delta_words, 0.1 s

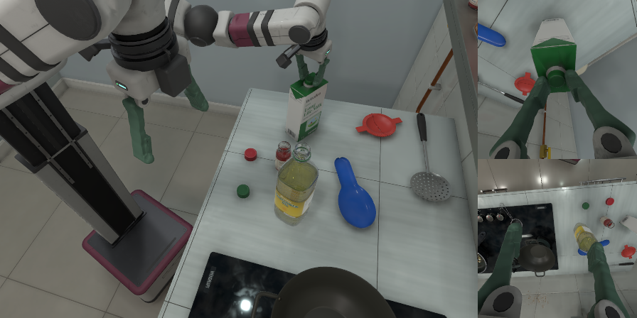R -110 310 288, 0 100 0, 58 0 81, 100. L 163 525 650, 15 98 15, -74 1 67, 25. Camera 742, -4 81 59, 100 5 0

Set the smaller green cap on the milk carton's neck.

R right 2 down 1 L left 1 down 7 cw 21 close 25
